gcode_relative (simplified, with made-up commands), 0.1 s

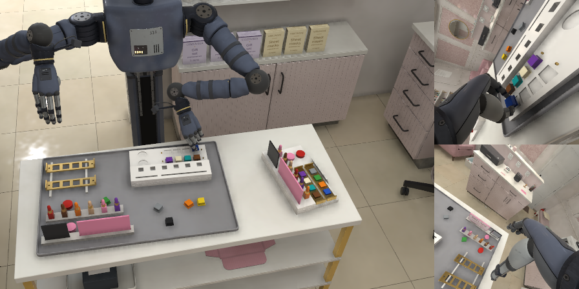R 502 -325 409, 0 0 -100, 100 0 0, 96, tips 15 -12 123, 21 106 124, 4 106 125, -13 107 122, -28 104 102. L 393 136 49, 13 36 -92, -99 6 -12, 10, tips 15 -29 124, 15 -62 126, 7 -45 63, -10 -42 56, -22 -42 51. Base. Camera 1764 -156 1468, -68 19 -71, 22 97 5

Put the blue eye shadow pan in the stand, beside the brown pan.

T2 G91 G1 X-0.1 Y0.1 Z-3.6 A0.5 B0.0 C0.5 S0.0
